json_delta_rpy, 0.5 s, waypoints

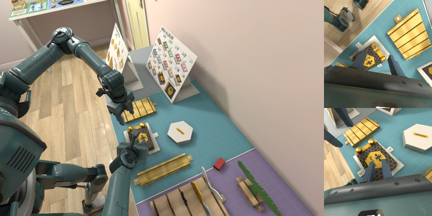R 459 -23 64, 38 66 -64, 86 -50 0, 22. L 443 91 115, 0 -1 -100, 80 60 0, 60. Base. Camera 440 -426 711, 21 63 -75, 92 -39 -7

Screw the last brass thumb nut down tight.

{"right": {"position": {"x": -26.9, "y": -47.9, "z": 58.9}, "rotation": {"roll": -0.1, "pitch": 0.2, "yaw": -0.1}, "grip": 0.55}, "left": {"position": {"x": 0.2, "y": 52.8, "z": 57.8}, "rotation": {"roll": 0.1, "pitch": 0.4, "yaw": 14.2}, "grip": 0.72}}
